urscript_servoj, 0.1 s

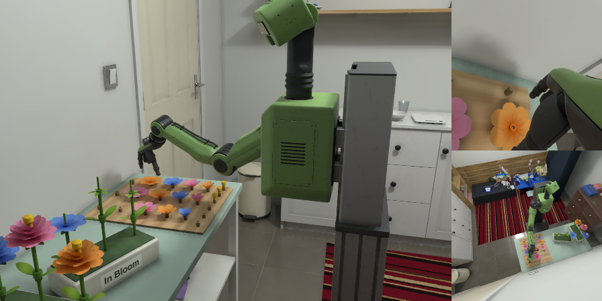R joints 48 19 65 -79 13, 702 -377 84, -4 -8 -100, 90 -43 0, 69, tips 15 -10 123, 15 103 124, 6 44 74, -10 40 66. Torso joints 595. Base. Camera -79 965 643, 31 -90 -30, -95 -32 -1
servoj([0.8365, 0.3367, 1.1401, -1.3736, 0.2355])
rq_move(72)
set_thumb([0.015, -0.010, 0.123])
set_index([0.015, 0.103, 0.124])
set_middle([0.006, 0.044, 0.074])
set_ring([-0.010, 0.040, 0.066])
set_torso([0.595])
set_base([0.000, 0.000, 0.0000])

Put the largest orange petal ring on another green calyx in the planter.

servoj([0.8360, 0.3347, 1.1286, -1.3616, 0.2361])
rq_move(75)
set_thumb([0.015, -0.008, 0.124])
set_index([0.015, 0.102, 0.125])
set_base([0.000, 0.000, -0.0001])
